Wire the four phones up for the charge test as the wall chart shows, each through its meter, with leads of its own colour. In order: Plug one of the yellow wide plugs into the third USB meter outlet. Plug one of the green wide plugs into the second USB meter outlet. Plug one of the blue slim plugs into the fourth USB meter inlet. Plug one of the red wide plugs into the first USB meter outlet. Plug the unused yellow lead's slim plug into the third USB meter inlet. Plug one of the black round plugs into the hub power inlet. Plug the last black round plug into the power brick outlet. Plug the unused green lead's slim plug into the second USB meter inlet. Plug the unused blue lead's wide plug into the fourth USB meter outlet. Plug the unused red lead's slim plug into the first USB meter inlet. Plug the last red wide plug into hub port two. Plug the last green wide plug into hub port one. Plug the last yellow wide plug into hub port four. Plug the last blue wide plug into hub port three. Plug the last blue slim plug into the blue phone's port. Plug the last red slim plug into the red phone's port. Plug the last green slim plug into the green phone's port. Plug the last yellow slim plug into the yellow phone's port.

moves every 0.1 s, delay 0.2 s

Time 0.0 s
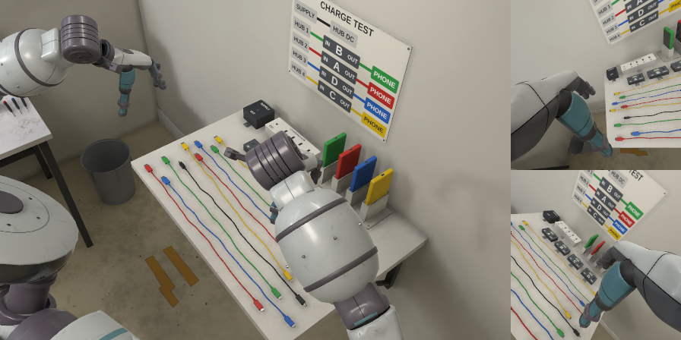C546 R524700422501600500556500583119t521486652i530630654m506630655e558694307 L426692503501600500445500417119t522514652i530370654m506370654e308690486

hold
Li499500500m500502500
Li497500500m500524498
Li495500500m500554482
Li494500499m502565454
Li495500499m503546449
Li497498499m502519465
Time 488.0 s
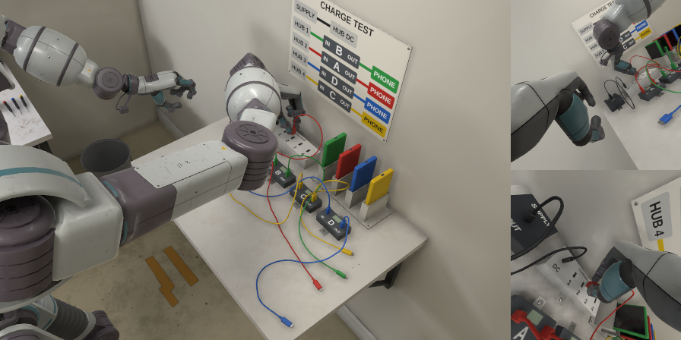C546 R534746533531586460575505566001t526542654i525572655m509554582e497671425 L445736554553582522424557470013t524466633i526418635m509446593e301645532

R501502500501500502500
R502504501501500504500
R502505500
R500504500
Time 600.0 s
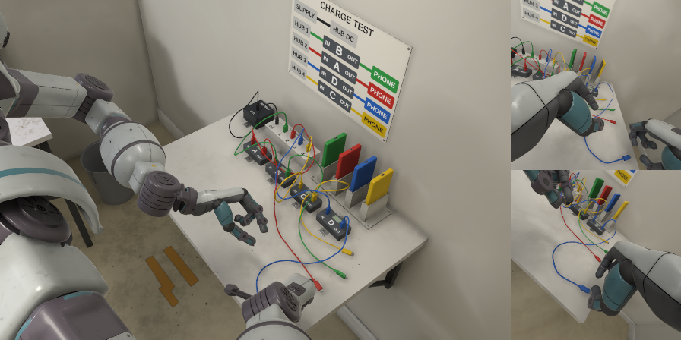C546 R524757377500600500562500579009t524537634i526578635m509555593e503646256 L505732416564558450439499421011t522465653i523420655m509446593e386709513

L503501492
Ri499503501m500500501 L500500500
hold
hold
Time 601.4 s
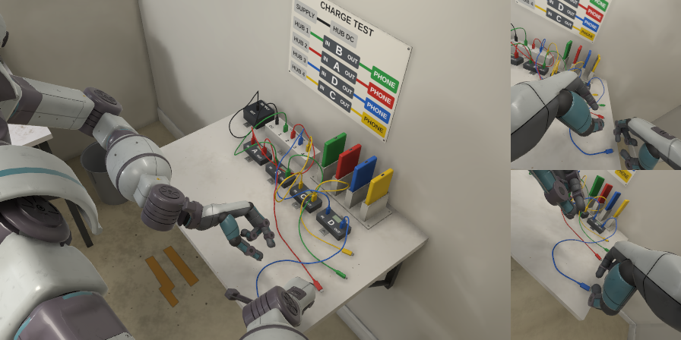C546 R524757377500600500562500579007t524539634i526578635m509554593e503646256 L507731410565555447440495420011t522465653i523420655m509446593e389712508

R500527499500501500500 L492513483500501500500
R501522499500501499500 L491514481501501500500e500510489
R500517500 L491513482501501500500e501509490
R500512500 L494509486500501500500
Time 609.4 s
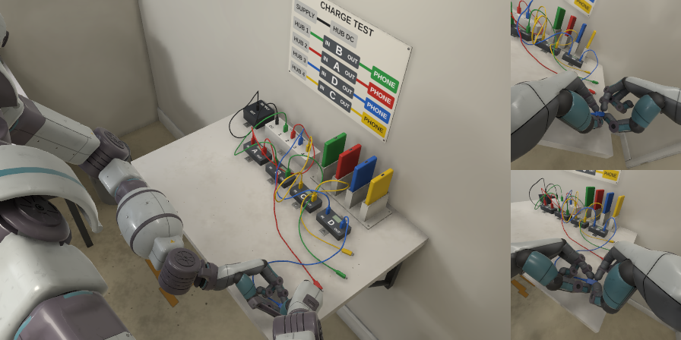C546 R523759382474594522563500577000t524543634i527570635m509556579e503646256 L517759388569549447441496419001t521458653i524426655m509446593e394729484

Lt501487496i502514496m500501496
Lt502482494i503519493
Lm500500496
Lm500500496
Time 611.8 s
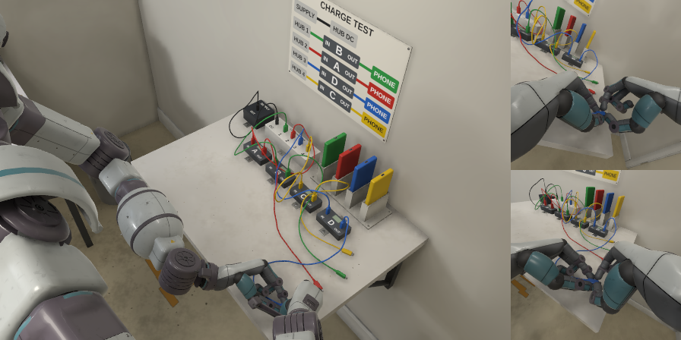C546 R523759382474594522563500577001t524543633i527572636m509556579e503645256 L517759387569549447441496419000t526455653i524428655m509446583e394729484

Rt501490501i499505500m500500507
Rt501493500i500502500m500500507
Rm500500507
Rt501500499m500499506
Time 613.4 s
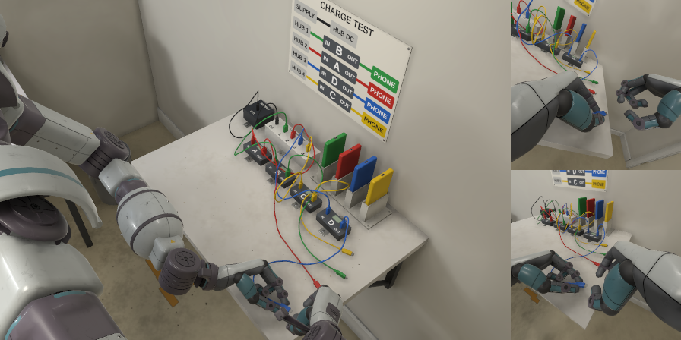C546 R530750375464588530563500577010t524537633i526580635m509554593e500639252 L517759387569549447441496419000t527455653i524428655m509446583e394729484

hold
hold
hold
L504482507504502504500e513488512
L508464515508503507500e525475523
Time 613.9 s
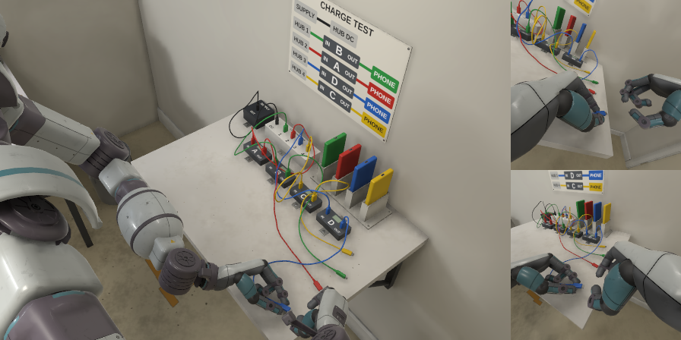C546 R531749374462587531563500577010t524537633i526580635m509554593e499638252 L517759388569549447441496419000t527455653i524428655m509446583e394729484

L512450521511504510500e535464528
L512450521512504512500e538460526
L512446521513505512500e541456524
R500500499 L512445520513505512500e541453522
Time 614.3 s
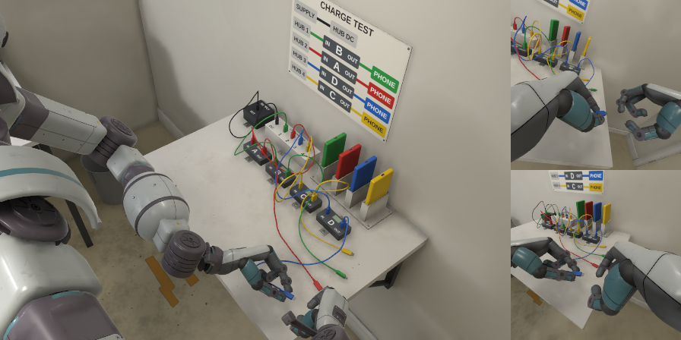C546 R531749374462587532563500577010t524537633i526580635m509554593e499638251 L519747393563558449439498421000t527455653i524428655m509446583e402721491

L512446521513505512500e540451519
L513446521513505512500e540449516
L513446521513505512500e538448513
L513446522513504512500e536447510
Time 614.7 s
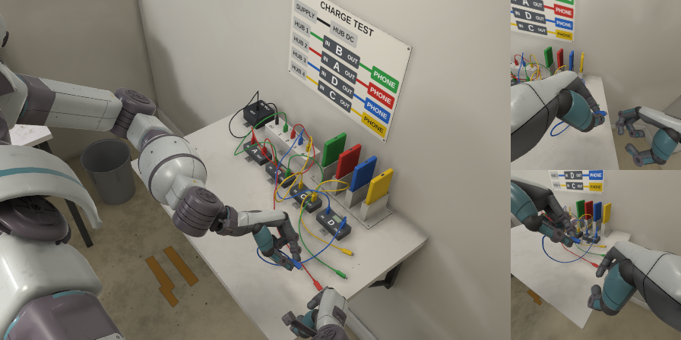C546 R531749374462587531563500577010t524537633i526580635m509554593e499638251 L524724403548577459433501425000t527455653i524428655m509446583e421698502

L516449525514504513500e533445508
L520456529514505513500e529445506
L527469534514505513500e523450505
L533482539514505513500e518457504
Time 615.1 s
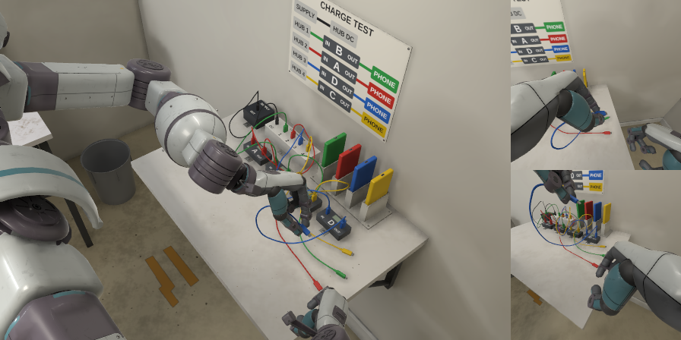C546 R531749374462587531563500577010t524537633i526580635m509554593e499638251 L529704413532590472429503430000t527455653i524428655m509446583e434676505

L536492542513504512500e515464501
L537496543513504511500e514468499
L537498543513504511500e514470496
R501498500500500499500 L537499543513504511500e515472493
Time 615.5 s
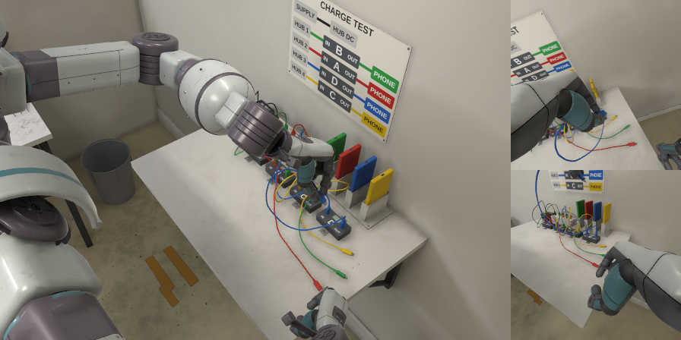C546 R531749374462587531563500577010t524537633i526580635m509554593e499638251 L541697429514598488424502435000t527455653i524428655m509446583e441661506

R507488499501501494500 L537499543513504511500e516474490
R514478498502503489500 L535500541512504510500e516477488
R515477497503503488500 L528499533510504507500e513481489
R512481499502502490500 L520499524508503505500
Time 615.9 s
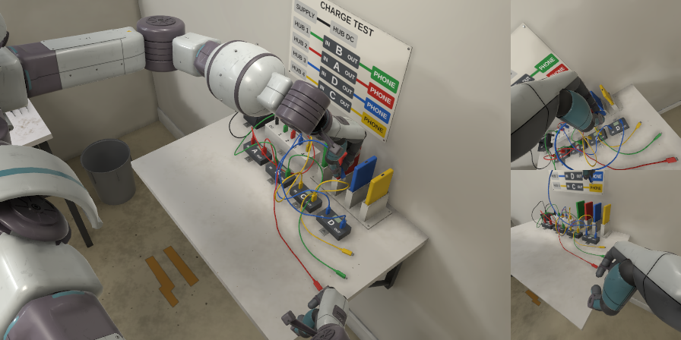C546 R532748374465588532564498577010t524537633i526580635m509554593e499637251 L554697445499600503420500440000t527455653i524428655m509446583e446652503

R511485499502502491500 L516500519506502504500
R511485500502502491500 L516501518506502504500
R511488499502502492500 L515501518505502503500
R510491501501501493500 L513500515505501503500
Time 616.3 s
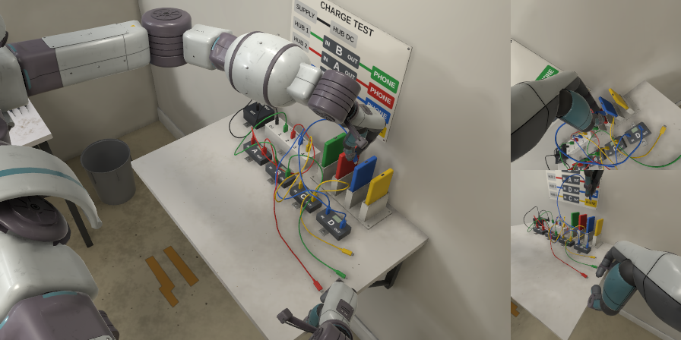C546 R539739374480591536565485575010t524537633i526580635m509554593e495632248 L563696457489598514418499443000t527455653i524428655m509446583e451646499

R509493502501501493500 L511500512504501503500
R509494502501501494500 L511500511504501502500
R509494501501502494500 L510501513504501502500
R509495501501502494500 L510501512504501503500e506492492
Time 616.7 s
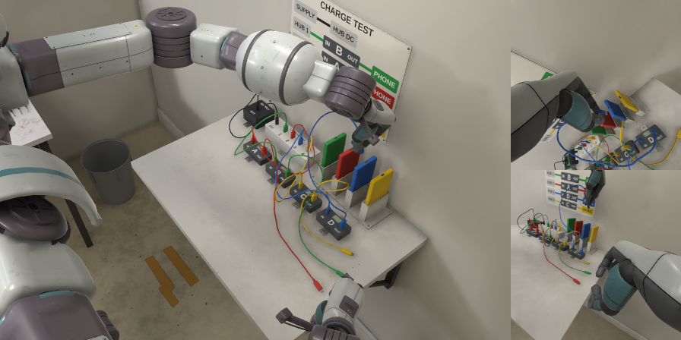C546 R544735374490592538564476573010t524537633i526580635m509554593e494631247 L569696465483596521417498445000t527455653i524428655m509446583e455644494

R510493502501502493500 L510500512504502503500
R511494502501502493500 L510500511504502503500
R512496503501501493500 L509505509504501503500
R512497503502501493500 L508508507504501503500
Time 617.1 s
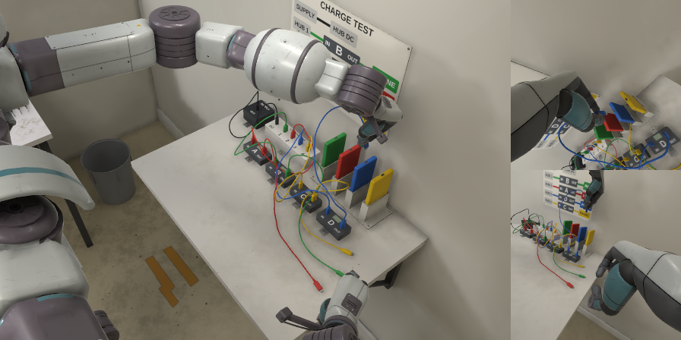C546 R547733375498592539563471572010t524537633i526580635m509554593e492634245 L573696470480594527416497446000t527455653i524428655m509446583e457641490

R512498503502501494500 L507509507504502503500
R511498503501501494500e503504502 L507508507504502503500
R511498504501501494500e505501504 L506507507504501503500
R510500503501502494500 L506508508504501503500
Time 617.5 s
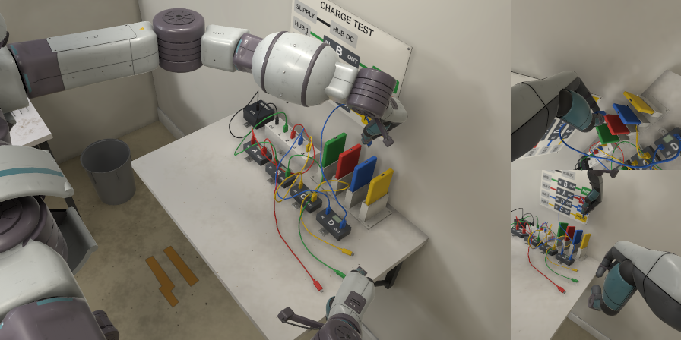C546 R552732376505591541562465570010t524537633i526580635m509554593e492636245 L575699473476592531415496447000t527455653i524428655m509446583e460641487

R513499505501502493500 L505512506504502503500
R518498507502502491500 L504517503505502503500
R521500508502502490500 L502524500505502504500
R523501509502502489500 L501529499504502504500
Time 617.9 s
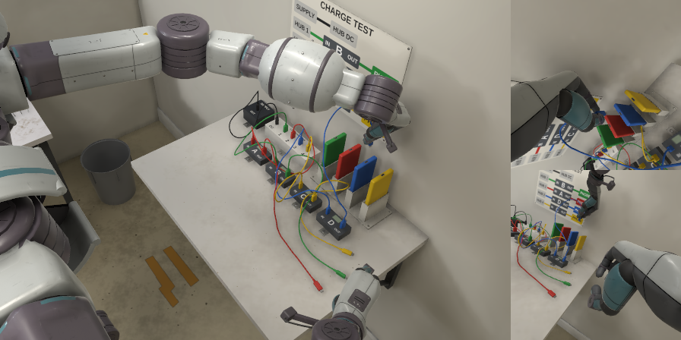C546 R557732377514590542560459569010t524537633i526580635m509554593e494637247 L578702476472589537414494449000t527455653i524428655m509446583e462642483

R526501510503502487500 L501525500503501502500e503509489
R525501511503502487500e520501518 L500521500e501507493
R517500508502502491500 L500512499
R507501503501501495500
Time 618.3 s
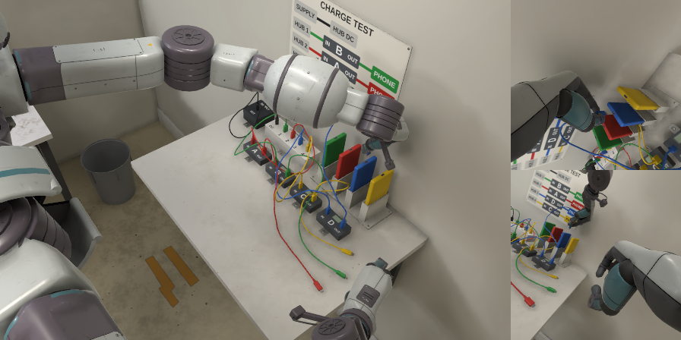C546 R568732381531584544553446565010t524537633i526580635m509554593e503635255 L578713476468585543414493450000t527455653i524428655m509446583e464647476

L499500500
R500499500
hold
hold
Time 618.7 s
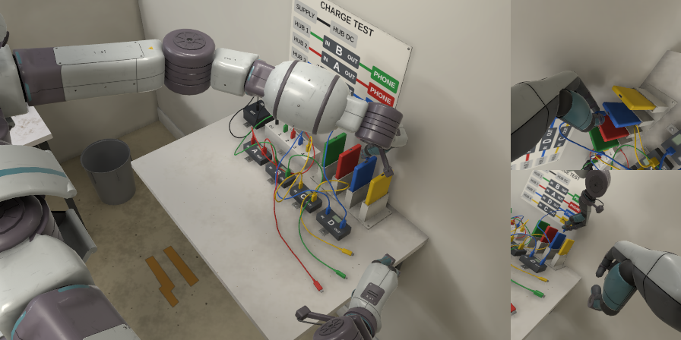C546 R572731383536582545551442564010t524537633i526580635m509554593e504637256 L578715476469585543414493450000t527455653i524428655m509446583e464648476

hold
hold
hold
hold
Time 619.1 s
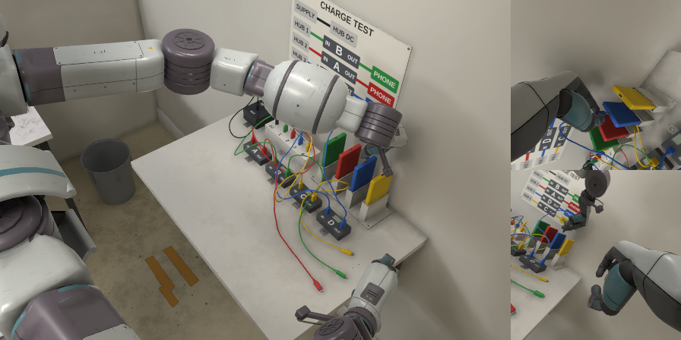C546 R572731383536582545551442564010t524537633i526580635m509554593e504637256 L578716476469585543414493450000t527455653i524428655m509446583e464648476

R500500499
hold
hold
hold
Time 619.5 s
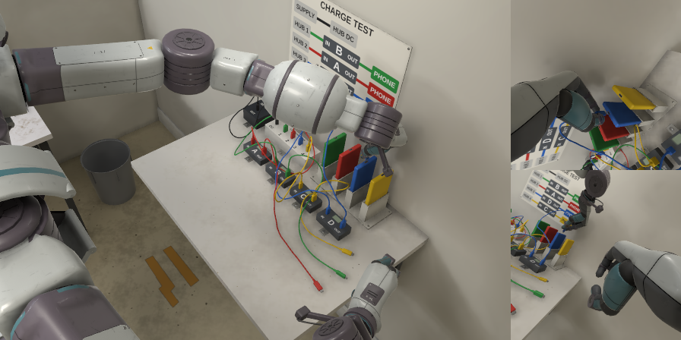C546 R571731383536582545551442564010t524537633i526580635m509554593e504637256 L578716476469585543414493450000t527455653i524428655m509446583e464648476

L501500500501501499500
L501501500501501498500
L501502500501499498500
L501502501500497499500
L501503500500497500500
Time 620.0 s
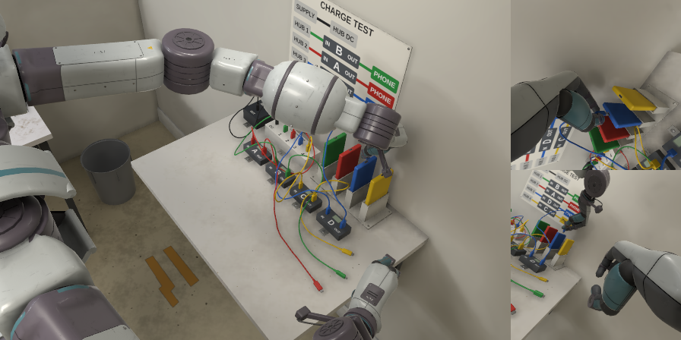C546 R572731383536582545551442564010t524537633i526580635m509554593e504637256 L578716476471585544413495450000t527455653i524428655m509446583e464649477

L500503500
L499503499
L499502500
L498502499
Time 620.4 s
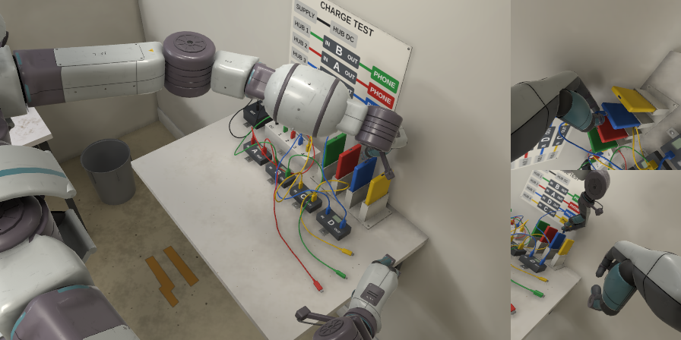C546 R572732383536582545551442564010t524537633i526580635m509554593e504637256 L578717476469585543415495448000t527455653i524428655m509446583e464649475

L497502499e498506503
L497501498e497509503
L498501498500501500500e497509503
L499501499500503500500e497505505
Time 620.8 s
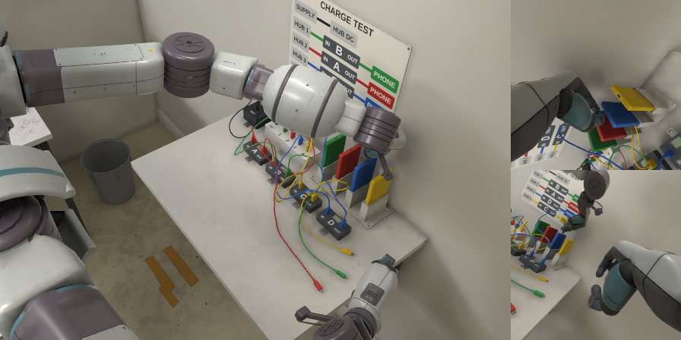C546 R571732383536582545551442564010t524537633i526580635m509554593e504637256 L578717476470585543415496448000t527455653i524428655m509446583e464650476

L499501500500505500500
L501502501
L503502501
L503502502500495500500
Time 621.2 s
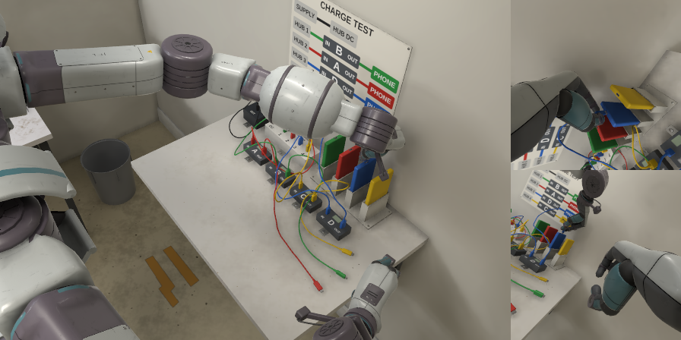C546 R571731383536582545551442564010t524537633i526580635m509554593e504637256 L578717476472585544412496452000t527455653i524428655m509446583e462652478

L503503501500491500500
L502503500500494500500
L500503499500501501500
hold
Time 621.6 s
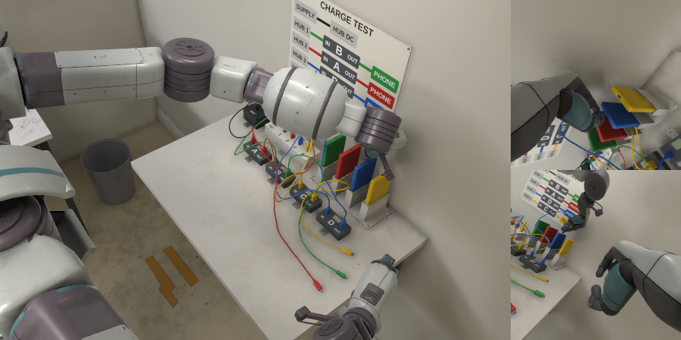C546 R571731383536582545551442564010t524537633i526580635m509554593e504637256 L578718476469585542416496446000t526455653i524428655m509446583e465653474

L499503501500502500500
hold
hold
hold
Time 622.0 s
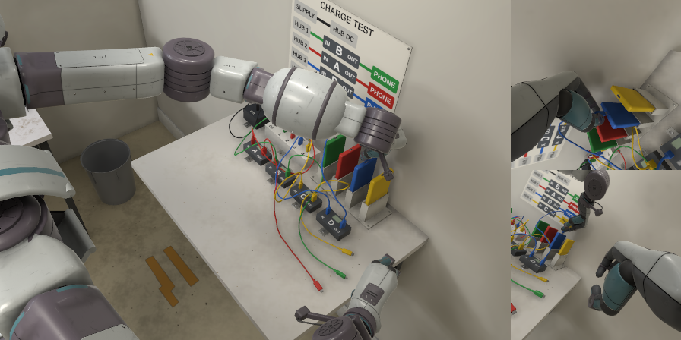C546 R571731383536582545551442564010t524537633i526580635m509554593e504637256 L578718476470585543415496448000t526455653i524428655m509446583e464653475

L500503500
R501500500
hold
hold
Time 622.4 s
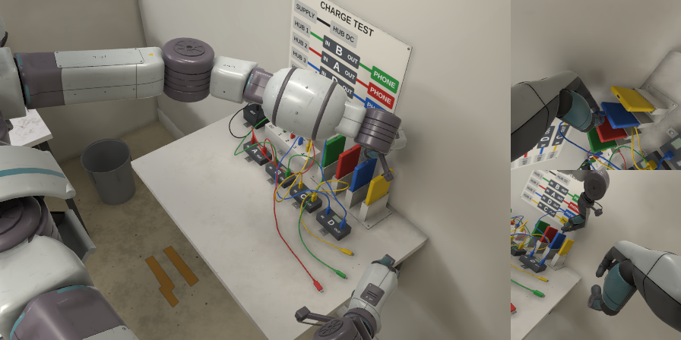C546 R571731383536582545551442564010t524537633i526580635m509554593e504637256 L578718476470585543415496448000t526455653i524428655m509446583e464653475

hold
L500504500500499500500
L499504501500496500500
L499504500500498500500
L499505500500502501500
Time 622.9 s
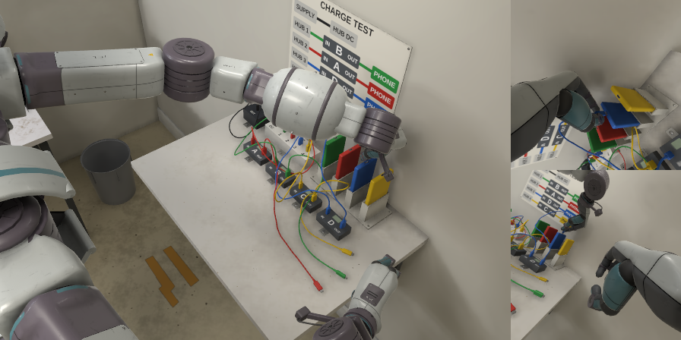C546 R571731383536582545551442564010t524537633i526580635m509554593e504637256 L578718476469585542416496446000t526455653i524428655m509446583e464653474

L500505499
L500506500500498500500
L500506500499496500500
L500507499
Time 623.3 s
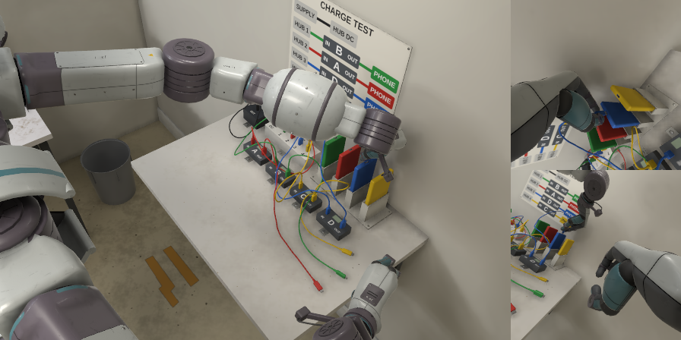C546 R571731383536582545551442564010t524537633i526580635m509554593e504637256 L578718476469585543416496447000t526455653i524428655m509446583e464653474

hold
hold
hold
hold
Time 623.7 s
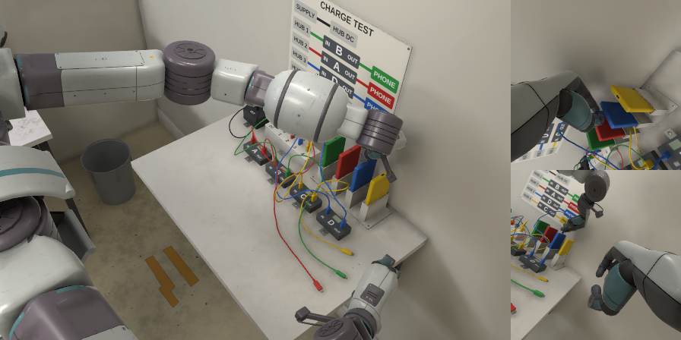C546 R571731382536582545551442564010t524537633i526580635m509554593e504637256 L578718476468585542417496445000t526455653i524428655m509446583e465654473

hold
L500505500500503501500
L500504500500505501500
L500504501500500500500
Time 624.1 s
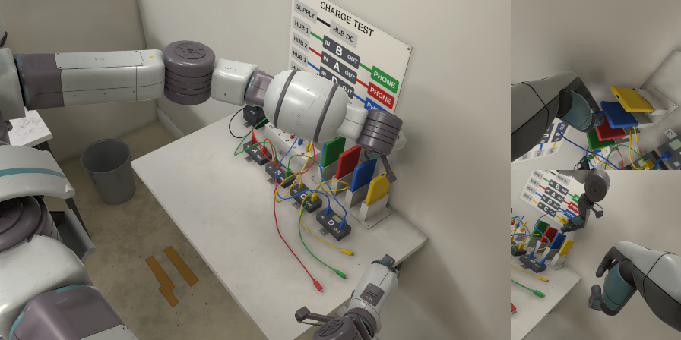C546 R571731382536582545551442564010t524537633i526580635m509554593e504637256 L578718476468585542417496445000t526455653i524428655m509446583e465654473

L501505502500495500500
L501505501500498500500
L500505500500505500500
L499505500499509500500
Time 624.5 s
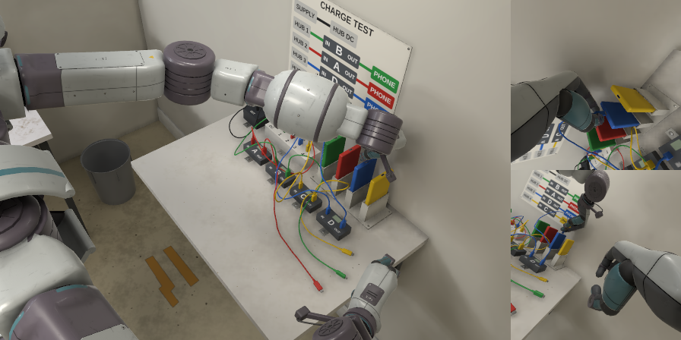C546 R571731383536581545551442564010t524537633i526580635m509554593e504637256 L578718476468585542417496444000t525455653i524428655m509446583e465654473

L499505501499509501500
L499505501500502501500e499499503
L500505500500495500500e504499493
L501506499500494500500
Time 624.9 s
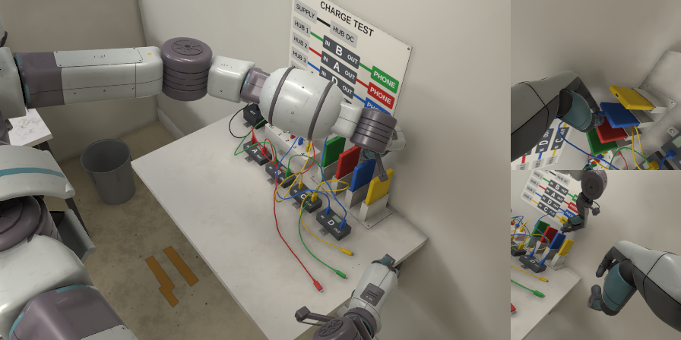C546 R571731383536582545551442564010t524537633i526580635m509554593e504637256 L578718476472585545412496452000t526455653i524428655m509446583e463654477

L501507499
hold
hold
hold
